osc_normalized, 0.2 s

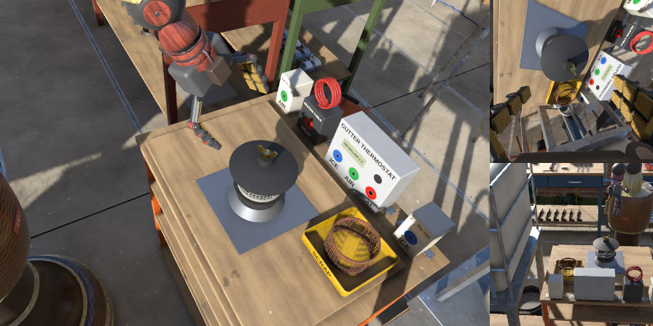R 685 -10 1085, 50 -1 -87, 69 61 39, 132. Camera 527 -495 1580, 22 59 -78, 97 -24 10

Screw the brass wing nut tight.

done
